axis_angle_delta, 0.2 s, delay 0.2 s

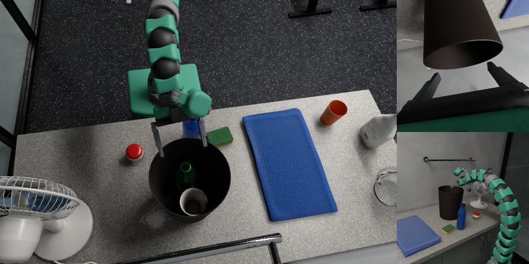R 556 15 316, 81 8 -59, -10 100 0, 110. Camera 849 -24 1039, -41 11 -90, 17 98 4

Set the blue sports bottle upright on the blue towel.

position: -7.0 -3.9 -1.0; rotation: -0.02 0.10 0.99 14.9; gripper: 11.0
